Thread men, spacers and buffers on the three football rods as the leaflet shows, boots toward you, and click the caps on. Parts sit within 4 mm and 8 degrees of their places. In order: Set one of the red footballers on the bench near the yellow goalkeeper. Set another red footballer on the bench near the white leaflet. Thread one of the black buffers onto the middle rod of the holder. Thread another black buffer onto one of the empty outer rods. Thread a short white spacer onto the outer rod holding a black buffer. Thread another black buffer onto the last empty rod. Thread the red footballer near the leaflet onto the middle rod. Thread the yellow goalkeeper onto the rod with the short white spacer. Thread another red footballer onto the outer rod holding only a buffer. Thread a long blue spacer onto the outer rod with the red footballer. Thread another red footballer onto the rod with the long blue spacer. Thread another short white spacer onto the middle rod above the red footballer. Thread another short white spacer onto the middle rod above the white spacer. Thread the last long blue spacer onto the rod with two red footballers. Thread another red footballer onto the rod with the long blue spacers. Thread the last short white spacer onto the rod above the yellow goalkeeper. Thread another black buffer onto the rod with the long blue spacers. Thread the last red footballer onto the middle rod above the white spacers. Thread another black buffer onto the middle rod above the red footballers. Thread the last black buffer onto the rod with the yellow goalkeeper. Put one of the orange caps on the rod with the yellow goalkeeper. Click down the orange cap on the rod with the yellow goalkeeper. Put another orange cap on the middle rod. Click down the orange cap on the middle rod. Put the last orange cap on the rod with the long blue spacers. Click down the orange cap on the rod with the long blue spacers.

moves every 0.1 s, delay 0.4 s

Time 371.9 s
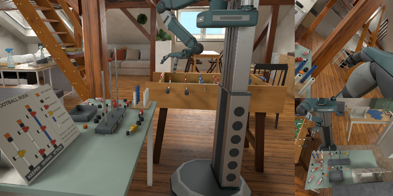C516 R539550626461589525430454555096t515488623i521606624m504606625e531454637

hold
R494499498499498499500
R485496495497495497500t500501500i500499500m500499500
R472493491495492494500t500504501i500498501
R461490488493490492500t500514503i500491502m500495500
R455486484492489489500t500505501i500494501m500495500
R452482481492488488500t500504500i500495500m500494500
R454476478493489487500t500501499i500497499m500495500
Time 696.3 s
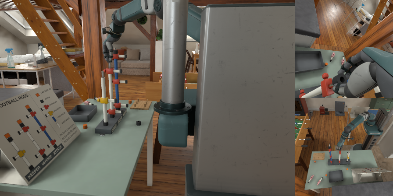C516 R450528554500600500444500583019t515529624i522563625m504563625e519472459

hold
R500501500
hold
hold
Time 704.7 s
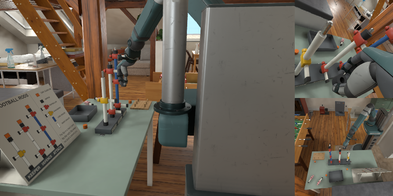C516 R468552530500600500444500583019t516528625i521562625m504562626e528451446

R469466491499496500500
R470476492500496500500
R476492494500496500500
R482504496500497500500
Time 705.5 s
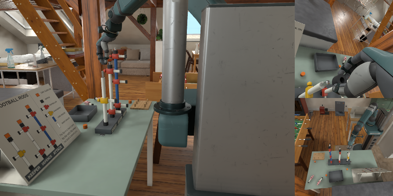C516 R446528524500600500434500575019t516528625i521562625m504562626e523449441

hold
hold
hold
R501502500
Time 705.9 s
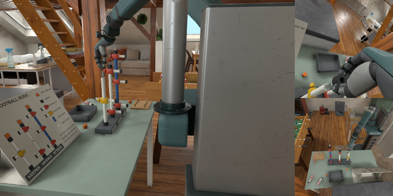C516 R445532524500600500434500575019t516528625i521562625m504562626e522451442

R501504500
R500505500
R500505500
R500505500
R501505500
R501505500
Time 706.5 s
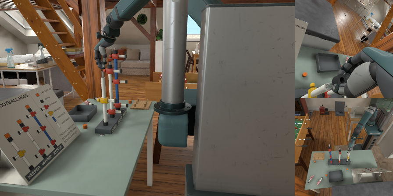C516 R445533524500600500434500575019t516528625i521562625m504562626e522451442

R500505500
R500504500
R500504500
R500505500
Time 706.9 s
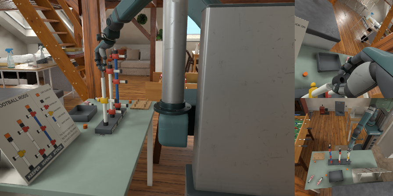C516 R445535524500600500434500575019t516528625i521562625m504562626e522452443

R500505500
hold
hold
hold
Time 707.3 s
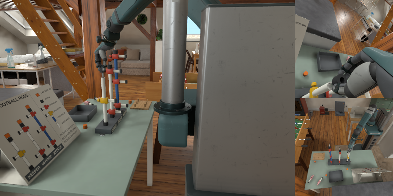C516 R445537524500600500434500575019t516528625i521562625m504562626e521452443

R501506500
R501512500
R500513500
R500510500
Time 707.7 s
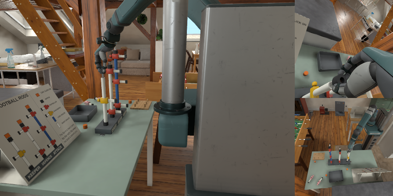C516 R445538524500600500434500575019t516528625i521562625m504562626e521453443

R500506500
Rt500513497i500493498m500494498
Rt500504499i500498499m500498499
Rt500499500i500501500m500501500
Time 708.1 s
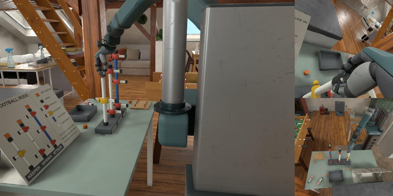C516 R445543524500600500434500575019t516528625i521562625m504562626e520454444

Rt500497500i500503500m500503500
Rt500495500i500505500m500505500
Rt500489500i500513500m500515499
Rt500492499i500511500m500512499
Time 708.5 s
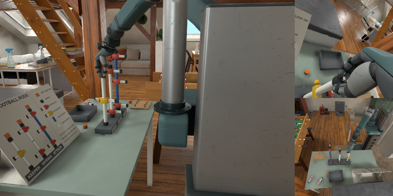C516 R445544524500600500434500575020t516527625i521563625m504562626e520454444

Rt500496499i500507500m500507499
hold
hold
hold
